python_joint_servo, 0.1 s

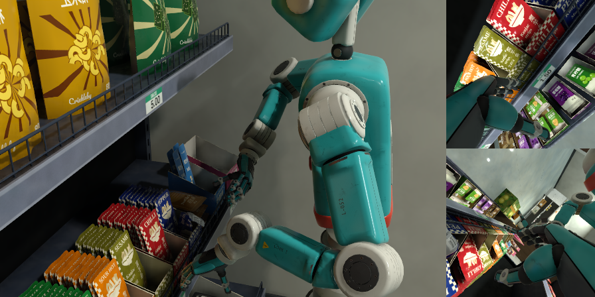R joints 78 54 -114 129 14 -7 -44, 272 -4 156, 72 57 -40, -68 70 -22, 54, tips 10 -1 82, 14 63 83, 2 63 83, -8 63 80, -18 64 70. L joints -25 33 -2 132 10 -60 27, 245 191 67, 0 0 -100, -100 0 0, 63, tips 10 8 81, 14 -69 82, 3 -70 83, -8 -70 80, -19 -69 68. Torso joints 255. Camera 16 866 657, 26 -88 -40, -96 -28 0
right.servo_j([1.365, 0.946, -1.996, 2.244, 0.243, -0.116, -0.776])
right.gripper.move(0.054)
right.move_thumb(0.010, -0.001, 0.082)
right.move_index(0.014, 0.063, 0.083)
right.move_middle(0.002, 0.063, 0.083)
right.move_ring(-0.008, 0.063, 0.080)
right.move_little(-0.018, 0.064, 0.070)
left.servo_j([-0.432, 0.574, -0.036, 2.304, 0.181, -1.042, 0.463])
left.gripper.move(0.063)
left.move_thumb(0.010, 0.008, 0.081)
left.move_index(0.014, -0.069, 0.082)
left.move_middle(0.003, -0.070, 0.083)
left.move_ring(-0.008, -0.070, 0.080)
left.move_little(-0.019, -0.069, 0.068)
torso.move(0.255)

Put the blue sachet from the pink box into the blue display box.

finish()
